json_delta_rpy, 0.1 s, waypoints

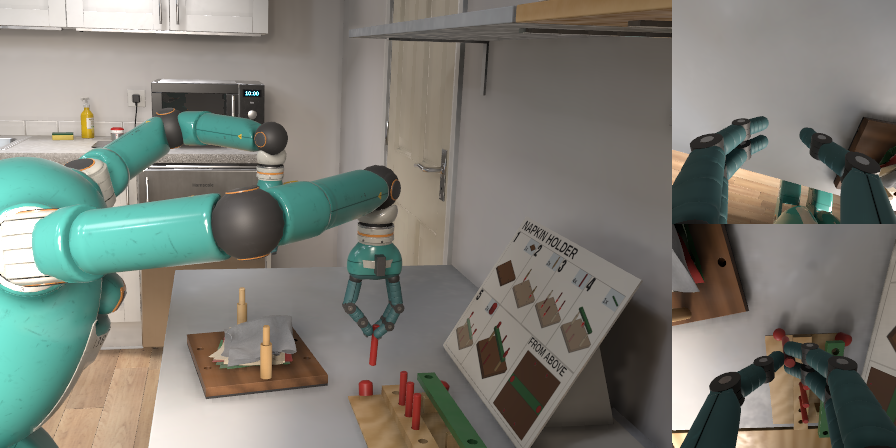R 592 -187 120, 1 -1 -100, 100 -1 1, 0, tips 0 -7 145, 12 8 146, -12 7 146. L 471 290 144, -1 0 -100, 26 -97 -1, 34, tips 0 26 146, 12 -25 147, -12 -25 146. Base. Camera 295 -1336 559, 19 96 -22, 98 -19 3

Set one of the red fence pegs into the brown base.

{"right": {"position": {"x": -28.5, "y": 37.5, "z": 0.1}, "rotation": {"roll": 0.5, "pitch": -0.3, "yaw": 0.0}, "thumb": {"thumb_x": 0.0, "thumb_y": 5.3, "thumb_z": -2.5}, "index": {"index_x": 0.0, "index_y": -4.4, "index_z": -1.8}, "middle": {"middle_x": 0.0, "middle_y": -4.6, "middle_z": -1.7}}, "left": {"position": {"x": 0.2, "y": 0.2, "z": 0.1}, "rotation": {"roll": 0.2, "pitch": -0.4, "yaw": -0.3}, "grip": 0.28, "thumb": {"thumb_x": 0.0, "thumb_y": 0.3, "thumb_z": -0.3}, "index": {"index_x": 0.0, "index_y": 0.2, "index_z": 0.1}, "middle": {"middle_x": 0.0, "middle_y": -0.2, "middle_z": 0.0}}, "base": {"forward": 0.0, "left": -0.4, "turn_left": 0.0}}
